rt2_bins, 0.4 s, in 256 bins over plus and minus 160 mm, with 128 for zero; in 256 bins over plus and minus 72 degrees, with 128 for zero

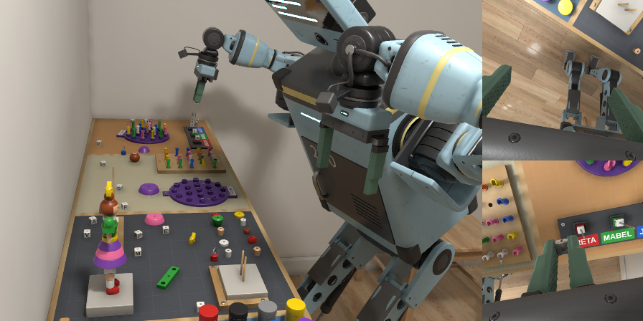R 167 -668 178, 20 -5 -98, -27 -96 -1, 13. L 321 244 280, 0 0 -100, 0 -100 0, 110. Base. Camera 876 809 576, -49 -80 -35, -86 50 8

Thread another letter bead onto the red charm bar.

0 114 113 89 128 128 126 239 128 128 128 128 128 128 0 128 128 128
